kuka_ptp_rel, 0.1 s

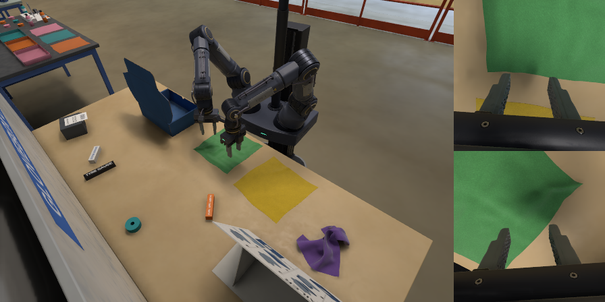R joints -9 33 20 93 -31 69 5, 460 -75 877, 0 0 -100, 61 -80 0, 48. L joints -13 34 8 88 -25 68 -63, 493 108 879, 0 0 -100, -100 8 0, 47. Torso joints 389. Base. Camera 1100 639 1675, -52 -49 -70, -64 77 -6

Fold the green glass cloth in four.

R: PTP_REL {A1 0.43, A2 -0.27, A3 0.80, A4 0.57, A5 -0.32, A6 0.09, A7 -3.55}
L: PTP_REL {A1 -0.02, A2 -0.64, A3 0.05, A4 0.99, A5 0.02, A6 -0.30, A7 0.23}
